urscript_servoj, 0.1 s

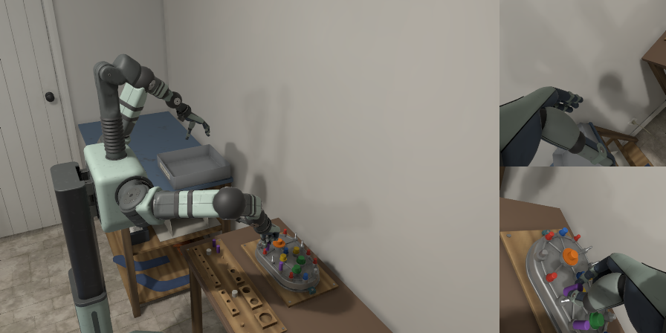R joints 120 49 35 112 25 14 -56, 512 -232 131, -1 0 -100, 94 34 -1, 2, tips 13 29 104, 13 51 105, 5 37 55, -9 35 49. L joints 158 -11 -47 120 -45 -11 -11, 463 332 347, 0 0 -100, -100 0 0, 81, tips 13 10 103, 18 -89 104, 3 -89 105, -11 -90 102. Torso joints 825. Base. Camera -140 -1276 1108, 42 78 -47, 89 -46 3
servoj([2.1013, 0.8618, 0.6137, 1.9582, 0.4317, 0.2458, -0.9786]) # right
rq_move(248) # right
set_thumb([0.013, 0.029, 0.104]) # right
set_index([0.013, 0.051, 0.105]) # right
set_middle([0.005, 0.037, 0.055]) # right
set_ring([-0.009, 0.035, 0.049]) # right
servoj([2.7546, -0.1896, -0.8225, 2.0876, -0.7862, -0.1837, -0.1961]) # left
rq_move(0) # left
set_thumb([0.013, 0.010, 0.103]) # left
set_index([0.018, -0.089, 0.104]) # left
set_middle([0.003, -0.089, 0.105]) # left
set_ring([-0.011, -0.090, 0.102]) # left
set_torso([0.825])
set_base([0.000, 0.000, 0.0000])

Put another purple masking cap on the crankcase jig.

servoj([2.0755, 0.8717, 0.6159, 1.8782, 0.4108, 0.1921, -1.0303]) # right
rq_move(255) # right
set_thumb([0.013, 0.035, 0.103]) # right
set_index([0.014, 0.045, 0.103]) # right
servoj([2.7545, -0.1890, -0.8233, 2.0895, -0.7861, -0.1824, -0.1982]) # left
